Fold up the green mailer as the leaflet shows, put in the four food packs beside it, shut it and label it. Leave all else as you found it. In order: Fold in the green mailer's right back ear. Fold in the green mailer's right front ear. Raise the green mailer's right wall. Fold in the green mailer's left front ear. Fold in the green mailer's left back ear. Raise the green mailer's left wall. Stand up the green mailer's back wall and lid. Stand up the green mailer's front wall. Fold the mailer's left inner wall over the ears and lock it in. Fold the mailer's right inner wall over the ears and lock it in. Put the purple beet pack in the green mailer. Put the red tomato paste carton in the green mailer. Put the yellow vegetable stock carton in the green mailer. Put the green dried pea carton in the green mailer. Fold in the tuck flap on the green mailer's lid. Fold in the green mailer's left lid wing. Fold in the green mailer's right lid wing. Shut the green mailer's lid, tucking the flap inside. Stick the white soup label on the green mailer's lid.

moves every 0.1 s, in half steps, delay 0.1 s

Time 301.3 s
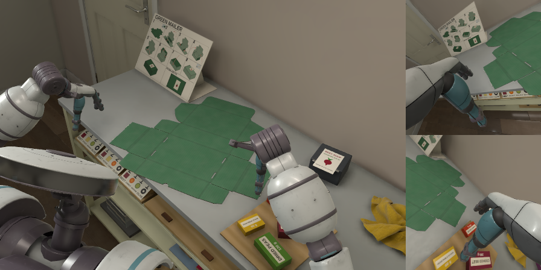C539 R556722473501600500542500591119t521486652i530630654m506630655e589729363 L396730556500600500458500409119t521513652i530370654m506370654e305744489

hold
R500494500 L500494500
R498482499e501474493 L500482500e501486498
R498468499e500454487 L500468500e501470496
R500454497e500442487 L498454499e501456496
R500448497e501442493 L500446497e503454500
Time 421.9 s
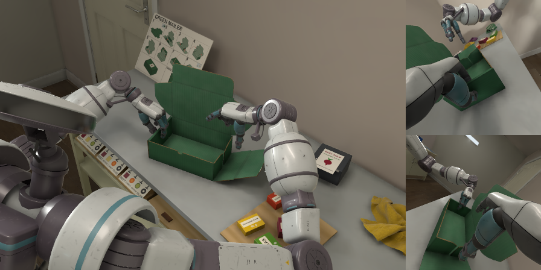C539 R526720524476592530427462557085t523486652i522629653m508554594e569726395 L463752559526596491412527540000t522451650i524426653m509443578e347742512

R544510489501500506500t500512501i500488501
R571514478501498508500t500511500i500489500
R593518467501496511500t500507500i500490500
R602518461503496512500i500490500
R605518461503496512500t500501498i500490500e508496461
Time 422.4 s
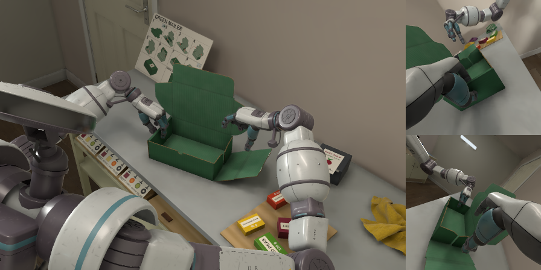C539 R539721518470590531428458555060t522503655i522611655m508554593e571726388 L463752559526596491412527540000t522451650i524426653m509443578e347742512

R605518461501494511500t500505499i500490500
R606516460501496511500t500509500i500489500
R602524461501496511500t500510500i501489500
R601532463501496511500t500511500i501489500
R584550472503494512500t500511500i501489500e498502499
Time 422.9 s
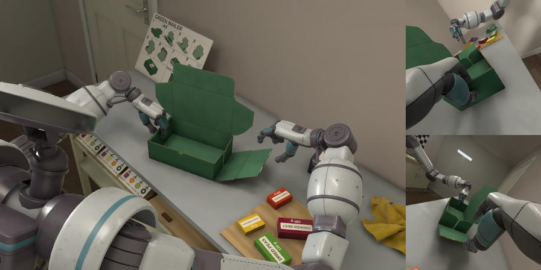C539 R566724506459585533432448551043t522511653i522594655m508554593e572726380 L463752558526596491412527540000t522451650i524426653m509443578e347742512

R559572483504494511500t500511500i501489500
R535584495504496508500t500511500i500495500
R517584501502496507500t500510500i500496500
R507580508502498507500t500510500
R498580512502498507500t500499500
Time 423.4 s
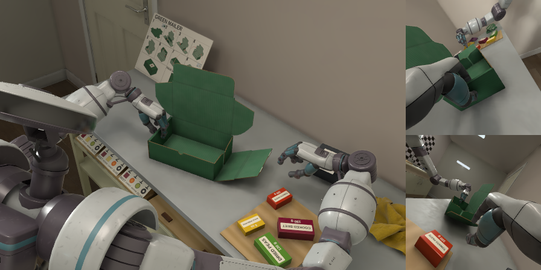C539 R580740500450579535435438545020t521527653i523582655m508554593e569731381 L463752558526596491412527540000t522451650i524426653m509443578e347742512

R478570521503498505500t500503499i501494499m500500499
R455552531502498504500t500502500i500499500m500500501e481530505
R440528537500500503500t500505500i500501500m500500501e486522502
R439502538t500504500e490516500
R442476538i500498500m500500499e494508501
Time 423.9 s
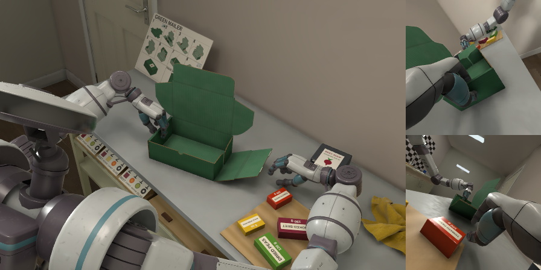C539 R571754505445575537438434542013t522533653i524578655m508554593e564739383 L463752558526596491412527540000t522451650i524426653m509443578e347742512

R444460538t499500500i500501500m500500499e499500504
R444454538498500499500t500501500i500499500
R442460538i500502500
R439466538i499502500
R438470540
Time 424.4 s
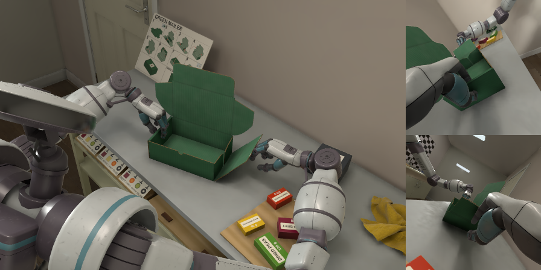C539 R555743513446576536437435543010t521535653i524578655m508554592e563740385 L463752558526596491412527540000t522451650i524426653m509443578e347742511

R435474543i500501500
R432478543e493506522
R435488543500500500500e495502522
R440496539497500498500
R449508536493500492500
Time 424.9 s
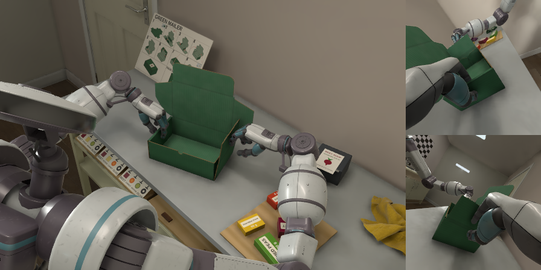C539 R536735522446576536437435543011t521536653i524579654m508554592e562741391 L463752558526596491412527540000t522451650i524426653m509443578e347742512

R456518529492500488500i499501501
R470530522490496487500
R479538517490490484500i499506502
R486542514488486480500
R490542513485486478500i499505501
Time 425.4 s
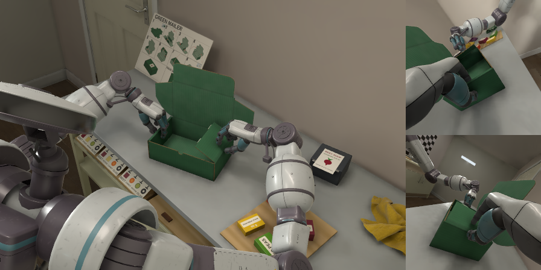C539 R526739527454584529429446545010t521536653i523578655m508554592e561739398 L463752558526596491412527540000t522451650i524426653m509443578e347742512

R488542511479490468500
R487542513476496460500
R486538514474498456500
R487536513474498456500t500502501e511452544
R492532514475500457500
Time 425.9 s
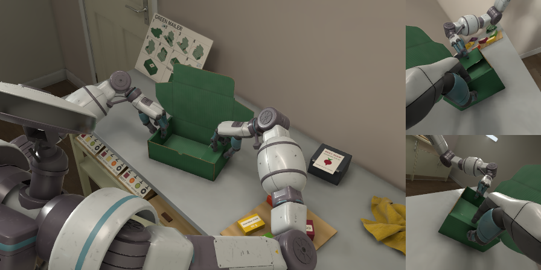C539 R524746528481598510414478546013t521534653i523581655m508554592e563729408 L463752558525596491412527540000t522451650i524426653m509443578e347742512

R496530512479500463500i500501500
R498522509486500476500t501505499i500500499
R502518507493500489500t501506499
hold
Rt501506498i500499500
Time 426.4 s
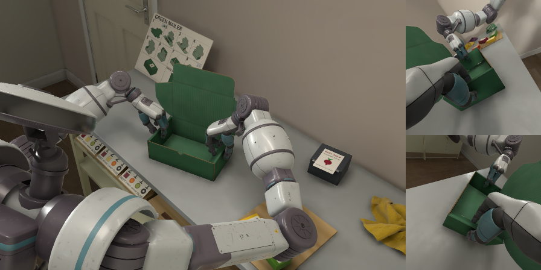C539 R524749528508600497412508547014t521534654i523581655m508554592e564721416 L463752558526596491412527540000t522451650i524426653m509443578e347742512

R502514507497500500500t501508498i499500500
R502516507495500496500t501516496i501489498m500500498
R503518505493500492500t503527492i504478493m500499496
R505518504493500492500t504538486i506468487
R505516504495500493500m500500496
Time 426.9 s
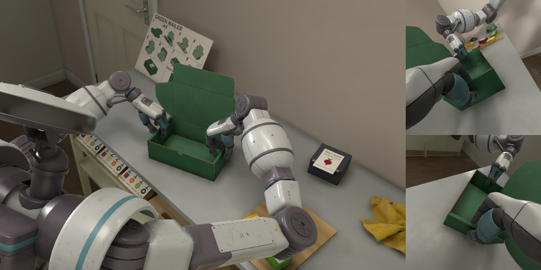C539 R524750528511599494413512547007t521538653i524576654m508554590e564720417 L463752558526596491412527540000t522451650i524426653m509443578e347742512

R505518504t504534486m500500496
R504518501m500500496
R504518501498498503500m500500496
R504518501499498504500i500473488m500500496
R504518501501498508500
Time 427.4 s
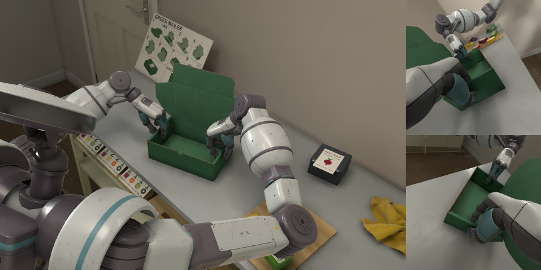C539 R525750528513599494413514548003t524541653i529575654m508554584e564720418 L463752558526596491412527540000t522451650i524426653m509443578e347742512

R504518498505496517500i497472487m500501497
R505516494508496522500i490476489
R507516495510496523500t501533487i495474488m500501498
R511516506511498524500i506472488m500501499
R511514506513500526500t507530488i506471487
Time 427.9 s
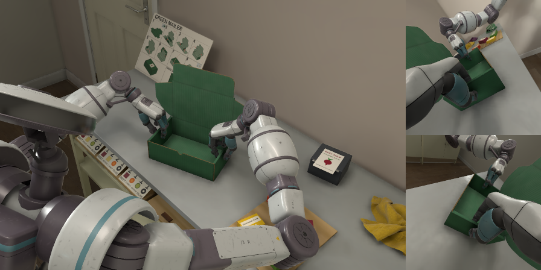C539 R525750527499600501412498547002t519543652i524575653m508555580e565724411 L463752558526596491412527540000t522451650i524426653m509443578e347742512

R511514506514500527500
R511514506513500526500
R507514508508500519500t505528489i506471486e497516482
hold
hold
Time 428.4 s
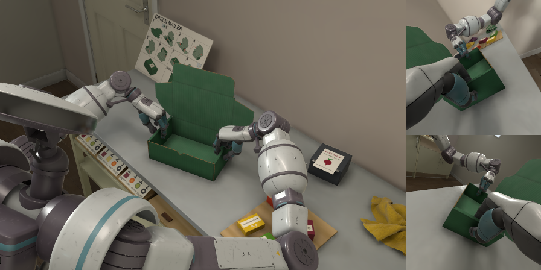C539 R526750526479597511415476546000t520547650i525570652m508556579e564731405 L463752558526596491412527540000t522451650i524426653m509443578e347742512

hold
R498522509t504525490i505475488
R498532509t502519494i503481492m500500499
R498540509t501514496i503485494
R498548509t504512496i502490496
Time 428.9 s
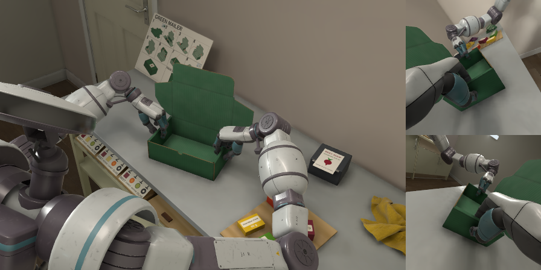C539 R526751527478597512415475546000t519548650i525571652m508556578e564731404 L463752558525596491412527540000t522451650i524426653m509443578e347742512

R497554508t504509498i501492497
R497558508t504507499i501492498
R497560508t504504500i501493498
R497562508i501493498
R497562508t503503500i501494498
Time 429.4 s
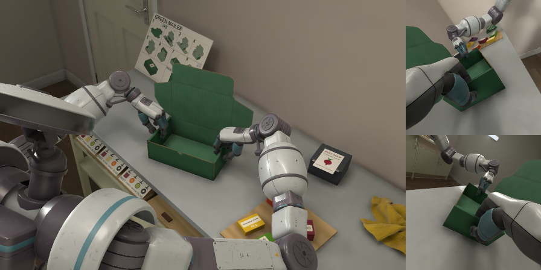C539 R527752527478596514415474546000t519550649i524574653m508556578e564732404 L462752558525596491412527540000t522451650i524426653m509443578e347742512

hold
R497560508t503502501
Ri500495499
R497558508t502502500i500496499 Lt501497500i501506499
R499546507496500502500t500502500i500499500m500500501 L506544505t500499500i500502500m500500501
R502534507497500500500t500501499i500501500 L506532505498500503500t500501500i500499500
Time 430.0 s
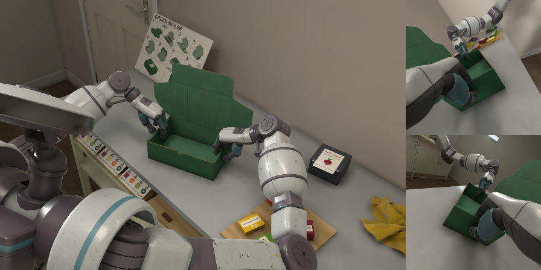C539 R526752527478596514415474545000t520548650i524573653m509557577e563732404 L462752558525596491412527540000t522451650i524426654m509443578e347742512

R502520507497500500500t500500499 L505520507499500502500
R502508507499500502500i500501500 L505508507500500500500t500501500
R503502505t500499500i500501500 L503502505t500501500i500499500
R503496505t499498500i500503500 L502496504t499504500i499496500
R502480501t499488502i499509501m500498504 L499478502t498511501i499492500m500500502
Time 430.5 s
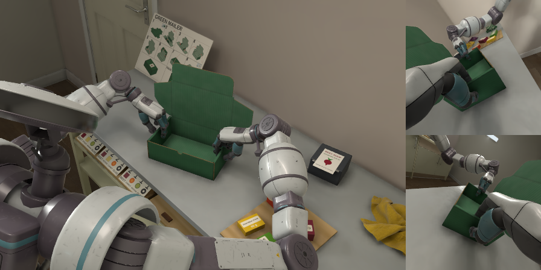C539 R527751528477596515415473545000t520546649i524575653m509557578e564732403 L463752559525596492412526540000t523454650i524425654m509443579e347742512

R501460498t500479503i498514501m500499507 L498454499t498519502i498488501m500503506
R502432497498500499500t502477503i498516501m500500507 L497424500500496500500t499519502i498486501m500502510
R505414497498502496500t501483502i498515501m500500508e518456512 L493410502500490497500t500516502i498486501m500500507
R520414485493508489500t501487501i499514501m500500507e527442501 L478426508499472494500t500512501i499487500m499500507
R532428472485514483500t500489500i499512500m500499506 L462458513497454490500t501511501i500488500
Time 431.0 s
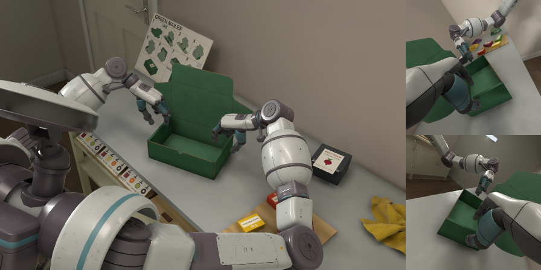C539 R528735527480597514415476547035t521520653i522597655m509555588e566726406 L462735560527596493410528535033t521478653i521405655m509445588e347737515

R537452470482516481500t501489500i500511500 L453486514496444489500t500511500i500489500m500501503
R531476474485514483500t500489500i500511500 L452502515497442488500t500512500i500489500m500500502
R518494487490508490500t500489500i500511500 L455510518499442489500t500512500i500489500m500500501
R508502496t500488500i500511500 L459512516499444489500t500511500i500489500
Rt500488500i500508500 L464512513499452489500t500511500i500490500
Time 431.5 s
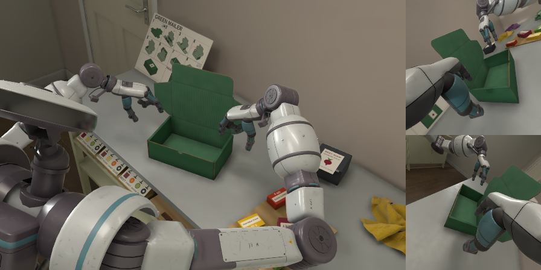C539 R536726521494600504419493558062t521503653i521616655m508554593e572714403 L451731564536593508408536486060t521496654i521386655m508445593e326741505

Rt500489500i500510499 L470510509499462492500t500511500i500491500
Rt500490499i500508498 L482506506501478496500t500510499i500491498
L496504502501492498500t501508498i501493498
R502502501
Lt500503499
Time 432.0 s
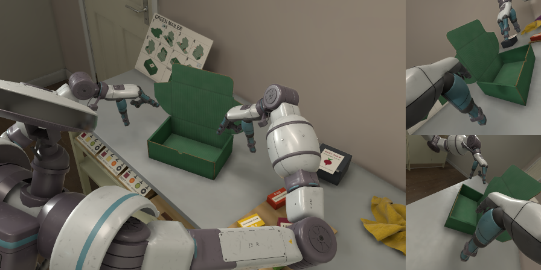C539 R536726521494600504419493558083t521487652i521627654m508554593e572714403 L446732566538591516416541465082t521512652i522374654m508445593e317744497

hold
hold
R498500499 L498500499
R498498496 L495500496
R498498493 L494498495
R497498495
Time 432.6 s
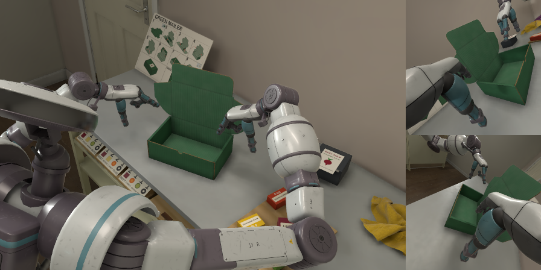C539 R536726520494600504419493558083t521486652i521627654m508554593e572714403 L445732566538591516416541465085t521514652i522373654m508445593e316744497

L500500497
L500502500499500502500
L500502500
hold
Ri501503499m500500502
Ri504503499m499502518
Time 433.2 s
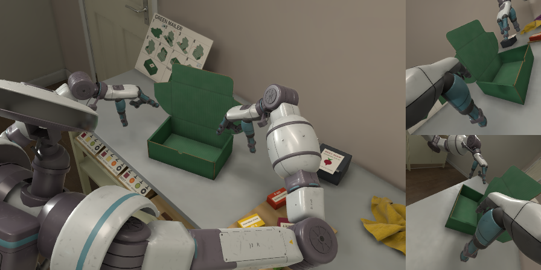C539 R535726520494600504419493558083t521486652i521627654m508554593e572714403 L445732565537591516416541465085t521514652i522373654m508445593e316744497

Ri506503500m498524547
Ri507504499m498552555
Ri505504499m499563538
Rm499545513
Rm500526501
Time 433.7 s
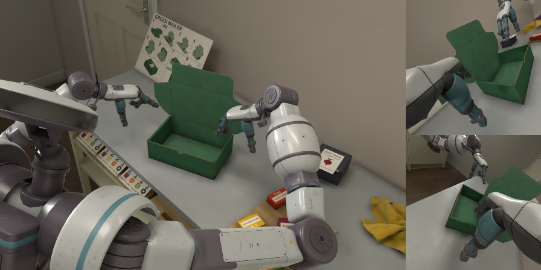C539 R535726520494600504419493558107t521487652i529626655m506602653e572714403 L445732565537591516416540465085t521514652i522373654m508445593e316744497

Rm500514499
Rm500508500
hold
Li502498499m500499511
Li505498500m498486538
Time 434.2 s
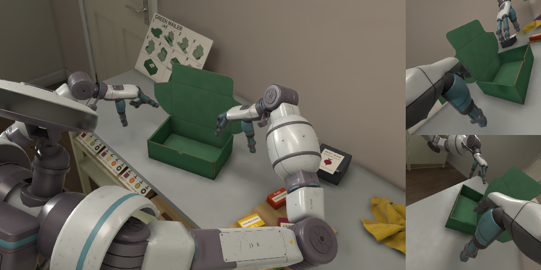C539 R535726520494600504419493558119t521486652i530627655m506630655e572714403 L445732565537591516416540465085t521514652i522373654m508445593e316744497

Li507497500m497451556
Lm498436544
Lm500447520
Lm501469503
Lm500485500
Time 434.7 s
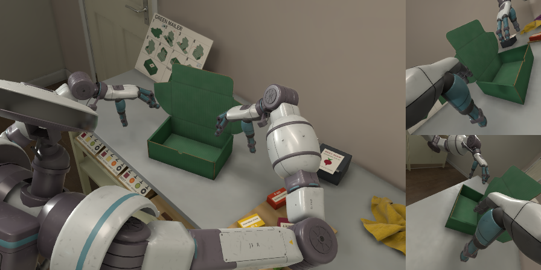C539 R535726520494600504419493558119t521486652i530627655m506631655e572714403 L445732565537591516416540465116t521514652i529372654m506384654e316744497

Lm500493500
hold
Rt500505502i500501500m500499500
R508500486500506500500t500509501i500497500m500495500
R522502466500514500500t500511501i500494500m500492500
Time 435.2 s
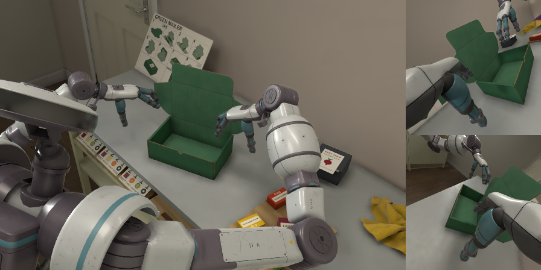C539 R535726520494600504419493558119t521489653i530627654m506630655e572714403 L445732565537591516416540465119t521514652i529372654m506370654e316744497

R540504437498524499500t500512500i500491500m500490500
R553506414498534499500i500491500m500490500
R563506399498540499500i500490500m500490500e529470354
R565506393498542499500t500501498i500496500m500490500
R565504393497542500500t500502500i500496500m500495500
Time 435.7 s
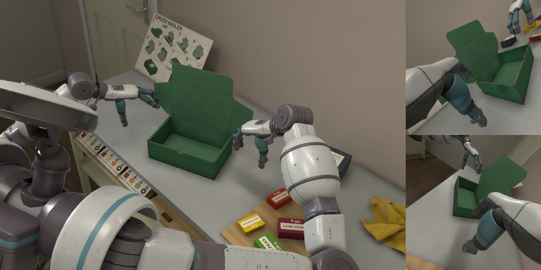C539 R549727499497600504439495579090t521503653i530612655m506614655e578711377 L445732565538591516416541465119t521514652i529372654m506370654e316744497

R566506394496542499500i501500500m499500500
R567506397496542499500t500510501i500494500m500498500
R564506397496540499500t500501500i500499500m500498500
R563506399497540500500t500503500i500497500
R560506402498540499500t501511500i500492500m500495500
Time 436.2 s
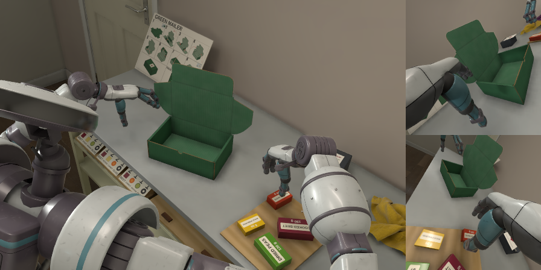C539 R567729471499600502474498596080t521508654i530608655m506609655e579691338 L445732565538591516416541465119t521514652i529372654m506370654e316744497

R557518410497538498500t500499500i500501500m500499500e463366402
R549542419497536498500m500501500e464396433
R540560440497530500500
R521562468497518500500
R507548491498510499500
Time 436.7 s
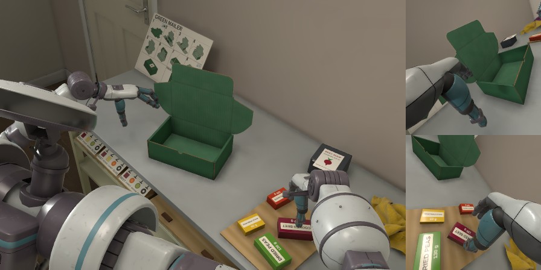C539 R580738451500600500506500600081t521508654i530609655m506609655e571661314 L445732565538591516416541465119t521514652i529372654m506370654e316744497

R502522501
R500504500
R498500499
hold
hold
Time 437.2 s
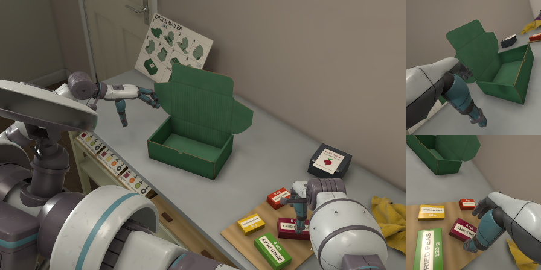C539 R580743450500600500508500600081t521507654i530609655m506609655e571661314 L445732565537591516416541465119t521514652i529372654m506370654e316744497

R502520501
R499542502
R499552502
R502550501
R500546500
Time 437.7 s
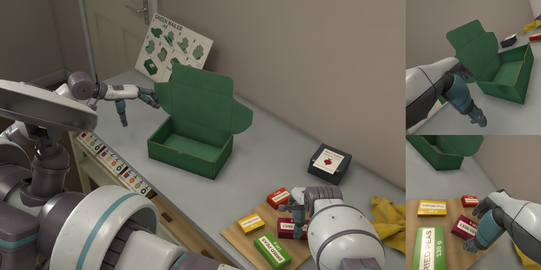C539 R581751451500600500508500600081t521507654i530609655m506609655e572664316 L445732565537591516416540465119t521514652i529372654m506370654e316744497

R498540499
R500522500
hold
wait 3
R500502500m500499500
Rt500503500i500496500m500495500
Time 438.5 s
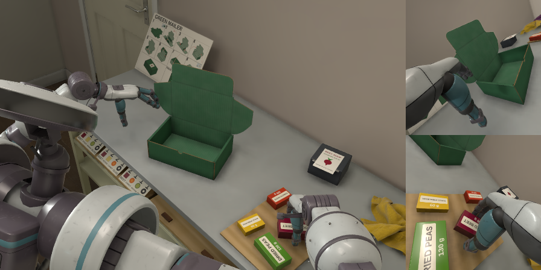C539 R581758451501600500508500600081t521507654i530609655m506609655e573667317 L445732565537591516416540465119t521514652i529372654m506370654e316744497

R500502500
Ri500496500m500495500
Rt500503500i500496500m500495500
Ri500496500m500495500
Rt500503500i500496500m500495500
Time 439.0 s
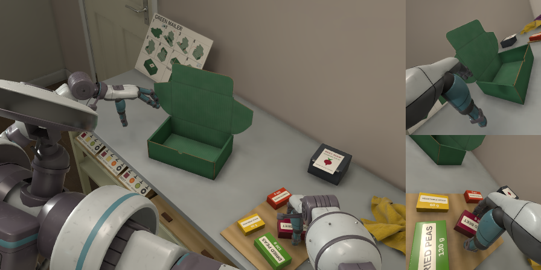C539 R581758451501600500508500600072t521510654i530604655m506602655e573667317 L445732565537591516416540465119t521514652i529372654m506370654e316744497

Rt500503500i500495500m500495500
Rt500503500i500495500m500495500
Rt500503500i500495500m500501500
Rt500504500i500495500m500502500
Rt500504500i500494500
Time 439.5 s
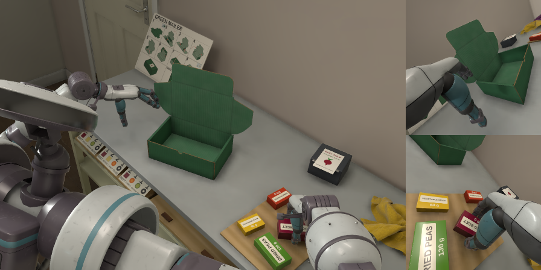C539 R581758451501600500508500600061t521515654i530597655m506596655e573667317 L445732565537591516416540465119t521514652i529372654m506370654e316744497

Rt500504500i500494500
Rt500501500i500499500m500499500
Rt501505499i500497499m500498499
Rt501510499i500494499m500496499
Rt501512498i500492498m500496499
hold
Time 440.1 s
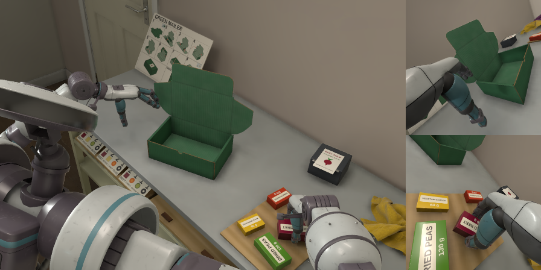C539 R581758451501600500508500600055t521518653i530593655m506596654e573667317 L445732565537591516416540465119t521514652i529372654m506370654e316744497

Rt501512499i500490499m500497500
hold
hold
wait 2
R500476500499498502500
R500448500499496502500
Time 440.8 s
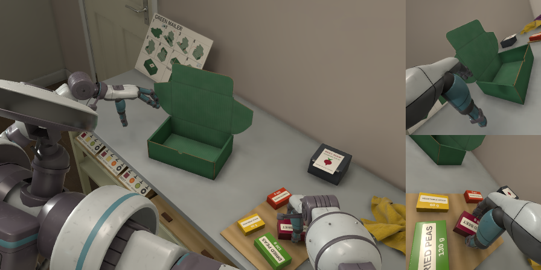C539 R581758451501600500508500600053t521519653i530592655m506594654e573667317 L445732565537591516416540465119t521514652i529372654m506370654e316744497

R499412502500494500500
R495392506500492500500
R476396530500484500500
R454418558500474503500
R435456584499468502500
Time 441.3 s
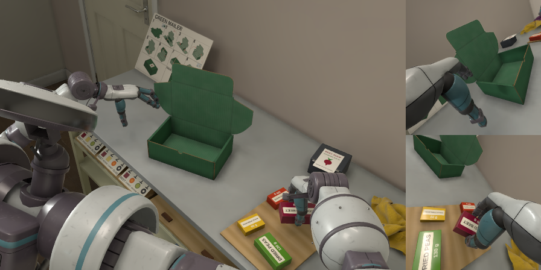C539 R578736453500600500500500600053t521519653i530592655m506594654e572663316 L445732565537591516416541465119t521514652i529372654m506370654e316744497

R427486598500466500500
R420500603500466500500e532636620
R418498603500466500500
R416496602500466500500
R415498601502466501500
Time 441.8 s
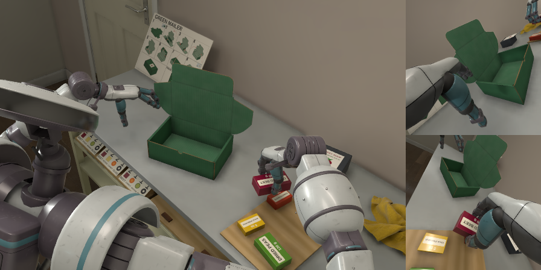C539 R559730478500600500470500595053t521519653i530592655m506594654e580695343 L445732565537592516416540465119t521514652i529372654m506370654e316744497

R417500600502466501500
R419500599500464500500e488550644
R417498600501464498500e482536642
R417496600503466500500
R417500600502466501500
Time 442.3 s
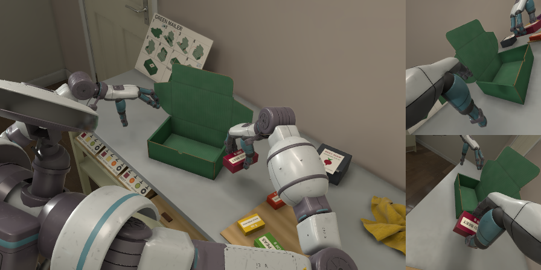C539 R536730505500600500440500580053t521519653i530592655m506594654e577713382 L445732565537592516416540465119t521514652i529372654m506370654e316744497

R420500600500466500500
R419502599501466498500
R422510594503468500500
R439538574502472501500t503512499i499490498m500497499
R459568549500478500500e464520551
